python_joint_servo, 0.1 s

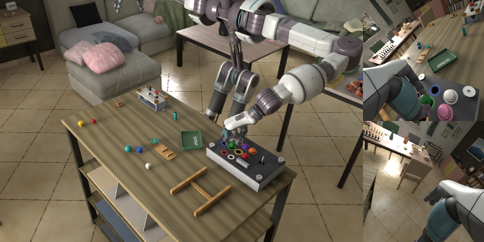R joints 115 98 -62 138 -97 99 -119, 418 -459 1313, -1 0 -100, 90 -44 -1, 119, tips 21 -14 152, 30 130 154, 6 130 155. L joints 113 93 -110 107 105 -43 -33, 553 530 989, 0 0 -100, -80 61 0, 12, tips 21 -34 153, 23 -78 155, 9 -56 79. Torso joints 518. Base. Camera 1390 1165 1862, -52 -61 -60, -76 65 0
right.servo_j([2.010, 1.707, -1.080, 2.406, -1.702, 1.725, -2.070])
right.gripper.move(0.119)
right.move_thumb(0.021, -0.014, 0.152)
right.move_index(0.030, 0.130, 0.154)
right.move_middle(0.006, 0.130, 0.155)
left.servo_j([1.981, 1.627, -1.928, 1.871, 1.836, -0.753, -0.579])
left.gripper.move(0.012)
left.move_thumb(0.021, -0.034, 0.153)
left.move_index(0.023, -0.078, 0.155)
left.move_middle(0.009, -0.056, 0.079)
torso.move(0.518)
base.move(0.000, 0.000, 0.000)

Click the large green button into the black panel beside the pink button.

left.servo_j([1.973, 1.625, -1.932, 1.869, 1.837, -0.741, -0.584])
left.gripper.move(0.000)
left.move_thumb(0.022, -0.044, 0.151)
left.move_index(0.025, -0.068, 0.152)
left.move_middle(0.009, -0.055, 0.080)
